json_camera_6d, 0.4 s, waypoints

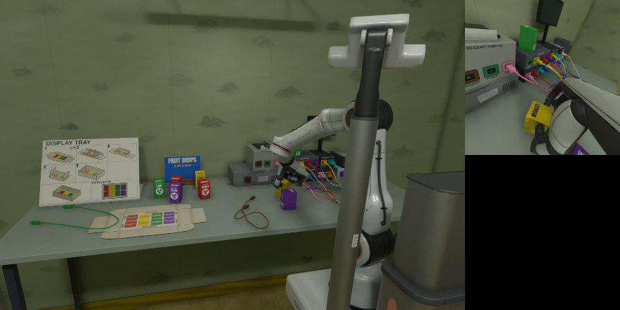R 253 151 1362, -19 83 52, 84 -14 53, 26, tips 23 33 155, 24 97 156, 9 64 89, -15 61 80, -31 60 72. Base. Camera 1391, 1 -96 -27
{"arm": {"position": [0.253, 0.151, 1.362], "rotation": [-0.512, -0.537, 0.671, 0.838, -0.142, 0.526], "gripper": 0.026, "thumb": [0.023, 0.033, 0.155], "index": [0.024, 0.097, 0.156], "middle": [0.009, 0.064, 0.089], "ring": [-0.015, 0.061, 0.080], "little": [-0.031, 0.060, 0.072]}, "base": [0.000, 0.000, 0.000]}

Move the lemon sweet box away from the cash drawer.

{"arm": {"position": [0.253, 0.151, 1.362], "rotation": [-0.512, -0.535, 0.672, 0.839, -0.142, 0.526], "gripper": 0.030, "thumb": [0.023, 0.031, 0.155], "index": [0.024, 0.101, 0.156], "middle": [0.009, 0.063, 0.089], "ring": [-0.015, 0.061, 0.079], "little": [-0.030, 0.059, 0.073]}, "base": [0.000, 0.000, 0.000]}
